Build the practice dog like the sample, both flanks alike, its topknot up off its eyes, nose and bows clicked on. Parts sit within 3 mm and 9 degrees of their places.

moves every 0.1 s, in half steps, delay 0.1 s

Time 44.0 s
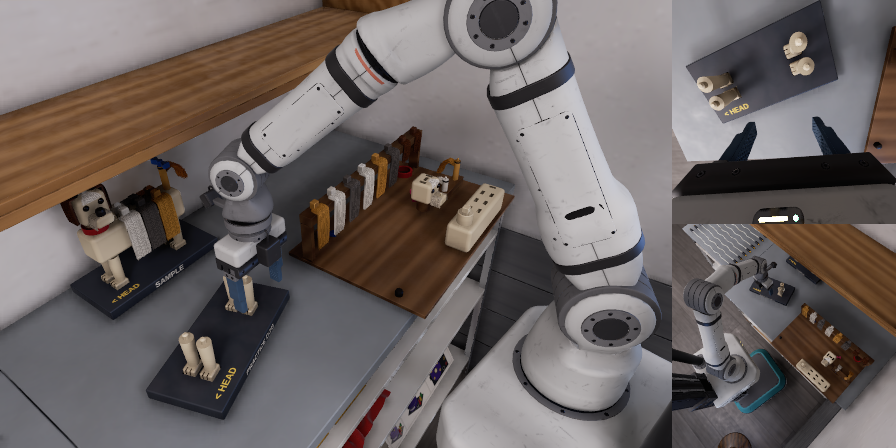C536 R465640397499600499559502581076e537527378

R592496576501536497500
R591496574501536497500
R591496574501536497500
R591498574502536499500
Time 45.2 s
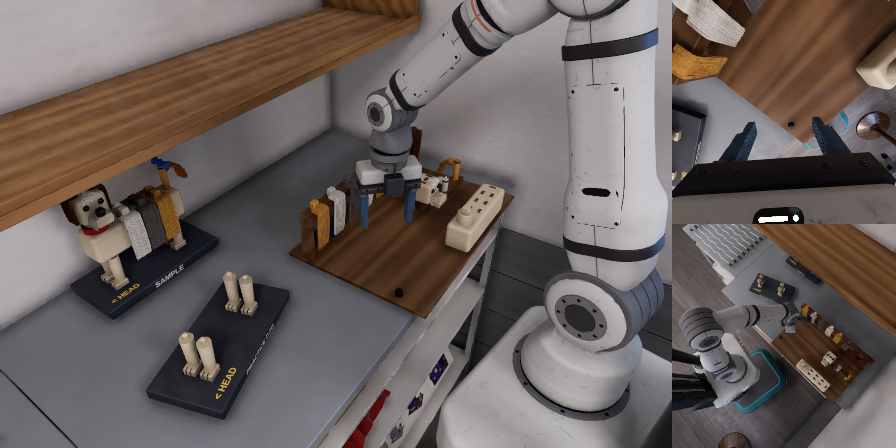C536 R521638443500600499599501516076e565519388

R592502576503538498500
R593502573503538498500
R595504572502538499500
R593508573502538499500
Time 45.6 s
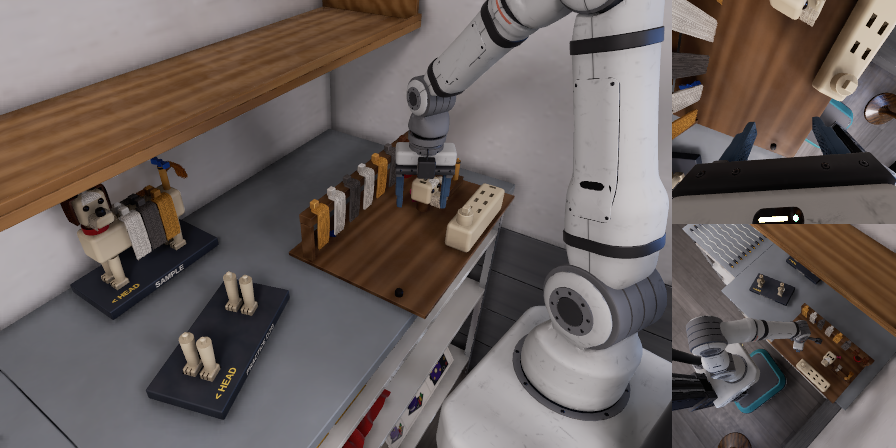C536 R540639458500600499599500488076e570519393

R594516570502538499500
R595524565502538499500
R594536559502540499500
R590546552502538499500
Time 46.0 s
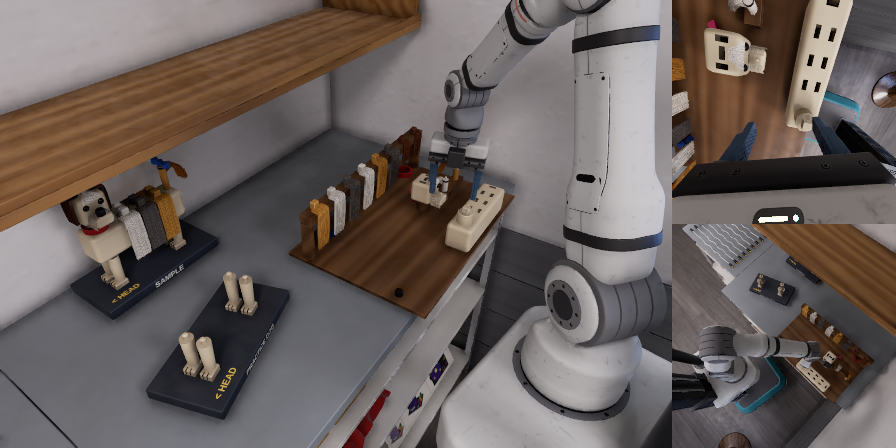C536 R560642472500600500593500462076e575522402

R577548541502532499500
R558540529500524500500
R537526516500516500500
R516512507
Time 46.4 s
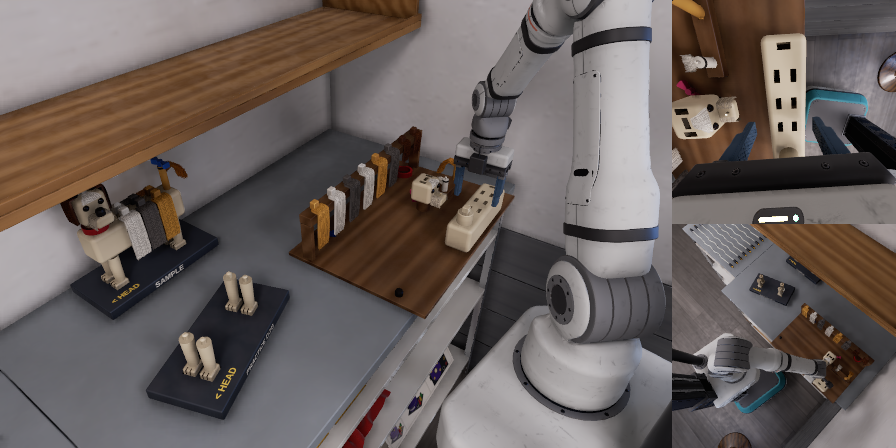C536 R574651479499600500583500444076e580526413

R504502502502502499500
hold
hold
R498516501500500500494
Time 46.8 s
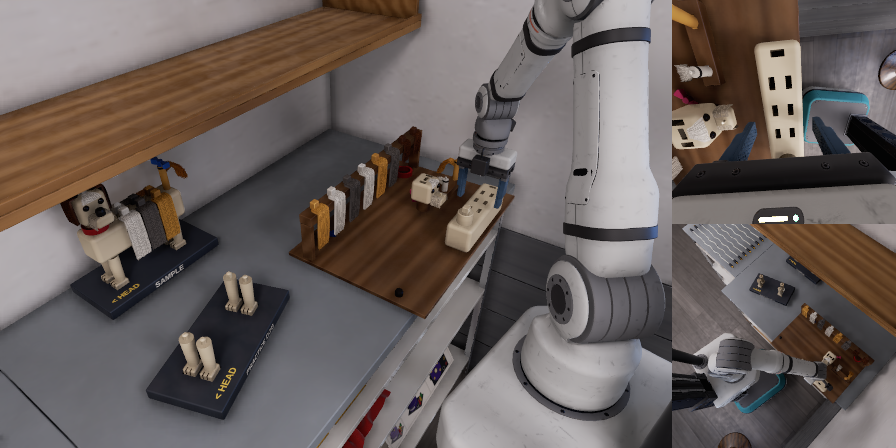C536 R575652480500600500581500442076e581527414

R498532501
R500544500
R500546500
R500544500
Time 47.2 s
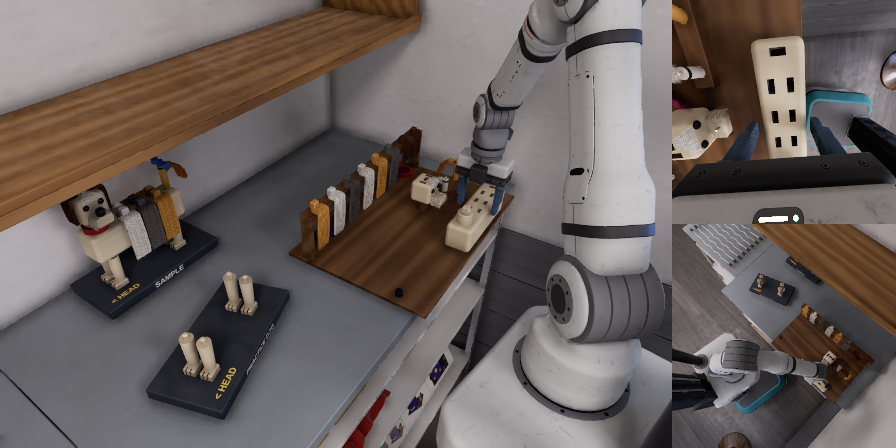C536 R575659480500600500581500442070e580529418

R500538500
R500522500
R501508497
hold
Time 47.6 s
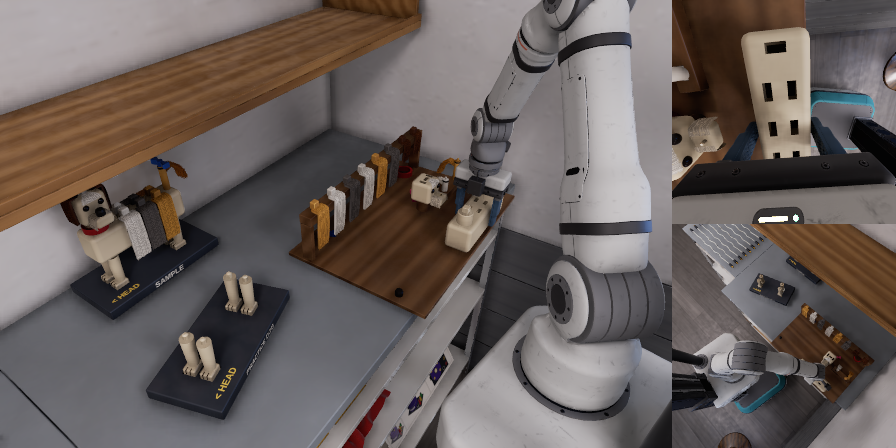C536 R575665480500600500581500442070e580532423

R500500500500500500476
hold
hold
hold
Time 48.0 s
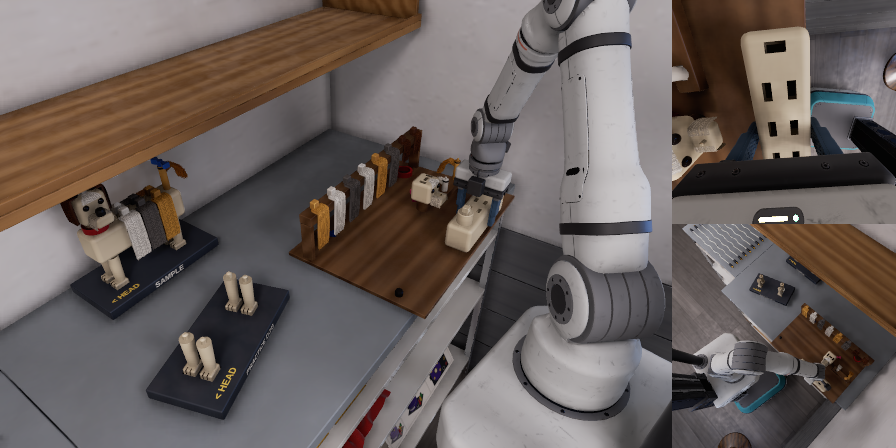C536 R575665480500600500581500442060e580532423

hold
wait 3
R497488499
R492476493
R475474477500498500500
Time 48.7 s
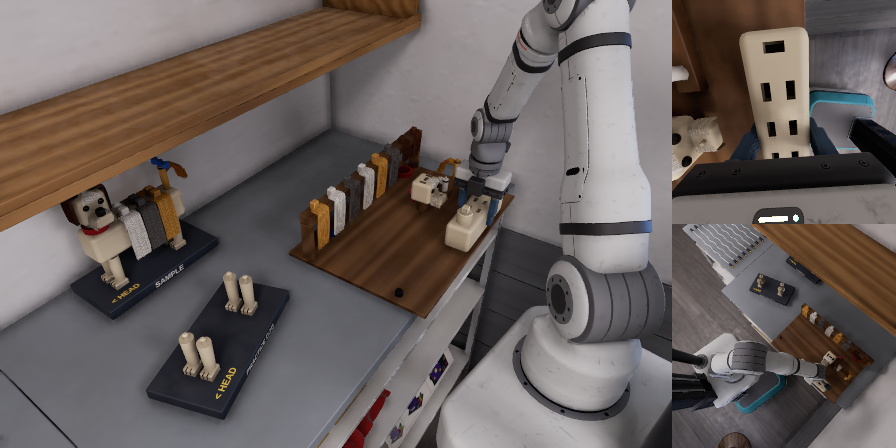C536 R575665480500600500581500442058e580532423

R457478458500496500500
R435480440499496498500
R421478428499494498500
R414476423500494500500
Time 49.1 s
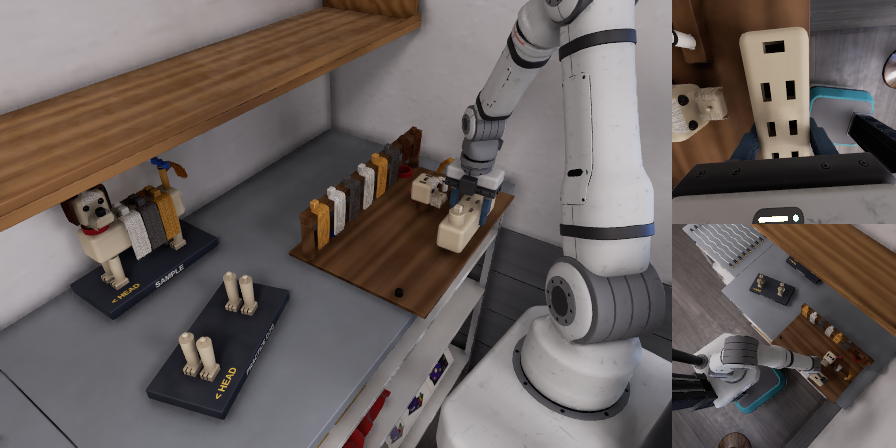C536 R567660472500600500582500443058e576528415

R412478424498494501500
R410478425498492501500
R407478427498492501500
R405478428498492501500
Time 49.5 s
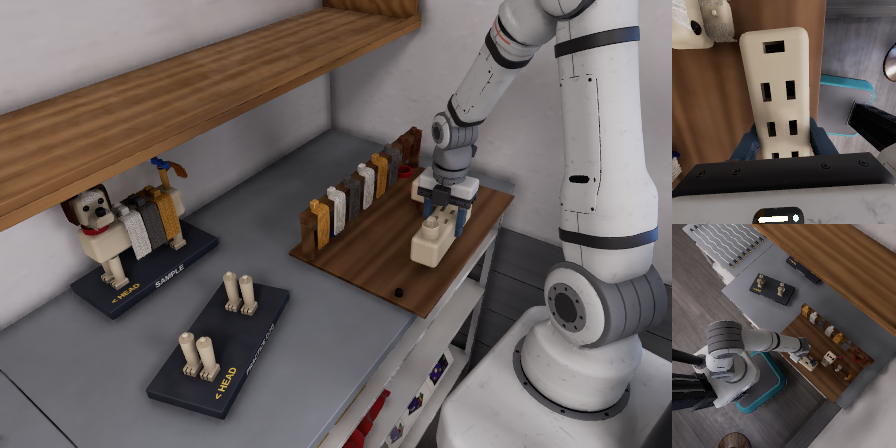C536 R549656457501600500585499447058e570523404

R404478431498492501500
R404480433498492501500
R404478433499492503500
R404478433499492503500
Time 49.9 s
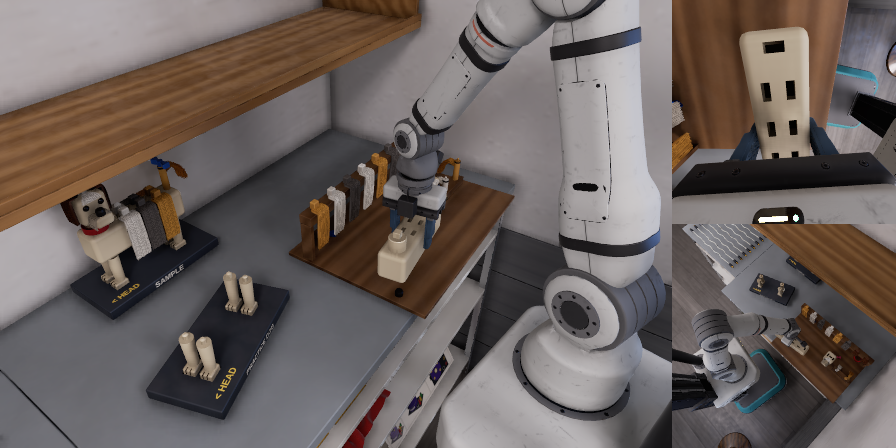C536 R530652442501600499588499452058e564521394

R403478432499492503500
R401480433498492501500
R401478433498492501500
R402478434498492501500
